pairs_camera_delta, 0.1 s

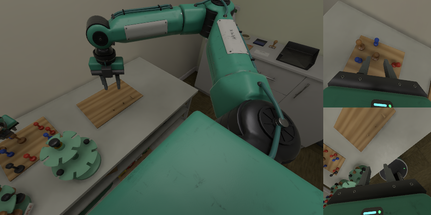R -205 -89 547, -11 63 77, 97 -9 21, 39. L -721 120 615, -52 32 79, 42 -71 57, 40. Base. Camera 675, 0 -63 -78

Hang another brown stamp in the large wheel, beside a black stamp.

R: position x=+0 y=+0 z=+0 | L: position x=-2 y=+2 z=+4 | base forward=+0 left=+0 turn_left=+0.0
